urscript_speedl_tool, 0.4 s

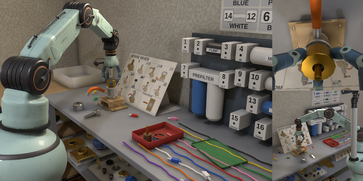R -141 401 1508, 0 100 0, -5 0 100, 44, tips 0 -30 146, 27 16 146, -25 16 146. Base. Camera 547, 0 29 96, 100 1 0

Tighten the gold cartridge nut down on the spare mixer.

speedl(in_tool([0.000, -0.001, 0.001, 0.00, 0.00, 1.96]), a=5)
rq_move(202)
set_thumb([0.000, 0.000, 0.000])
set_index([0.000, 0.000, 0.000])
set_middle([0.000, 0.000, 0.000])
set_base([0.000, 0.000, 0.000])
